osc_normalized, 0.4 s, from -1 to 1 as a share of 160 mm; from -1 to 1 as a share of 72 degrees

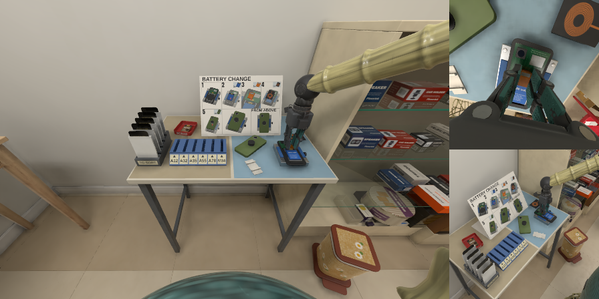R 643 -367 63, -5 1 -100, -12 -99 0, 21. Base. Camera 135 -11 468, 77 -10 -63, -12 -99 0

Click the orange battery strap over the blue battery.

[-0.001, 0.000, -0.042, 0.002, 0.014, 0.000, 0.78, 0.000, 0.000, 0.000]
